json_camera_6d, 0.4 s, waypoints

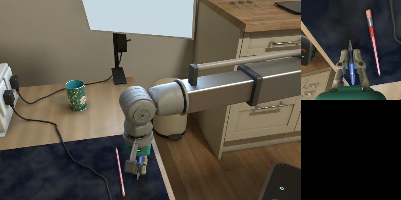R -29 176 728, 0 84 54, -100 -4 7, 8. Camera 1329, 0 -84 -54
{"arm": {"position": [-0.029, 0.176, 0.728], "rotation": [-0.082, 0.539, -0.839, -0.997, -0.044, 0.069], "gripper": 0.008}}

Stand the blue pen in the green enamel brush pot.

{"arm": {"position": [-0.029, 0.135, 0.703], "rotation": [-0.082, 0.539, -0.839, -0.997, -0.044, 0.069], "gripper": 0.000}}
